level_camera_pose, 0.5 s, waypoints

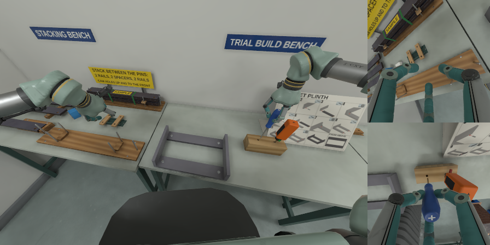R 415 386 415, 4 100 -6, 71 -7 -70, 21, tips 0 -16 145, 17 10 145, -17 11 145. L -367 374 433, -11 84 54, 96 23 -15, 48, tips 0 31 146, 28 -16 147, -28 -16 146. Base. Camera 623, 0 71 70, 100 0 0
R604597354504600494571493430021t500500500i500500500m500500500 L408594358489584554596523485048t500500500i500500500m500500500 B500500500

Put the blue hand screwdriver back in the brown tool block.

R602600353505600497571495430006t499512494i479490487m523491487 L408594358489584554596523485047
